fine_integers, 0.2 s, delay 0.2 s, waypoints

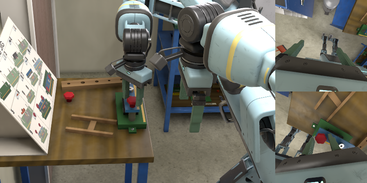R 372 -143 106, 0 0 -100, 67 -74 0, 46. L 285 230 335, 0 0 -100, 0 -100 0, 110. Base. Camera 486 960 876, -10 -83 -56, -100 9 5
37171,-14335,10641,29317,11210,-18,4597,28463,22998,33501,31410,25,12,11000,0,0,0

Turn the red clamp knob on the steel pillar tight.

37134,-14353,10652,21789,22572,11,4597,28463,23010,33520,31412,30,16,11000,-2,4,0
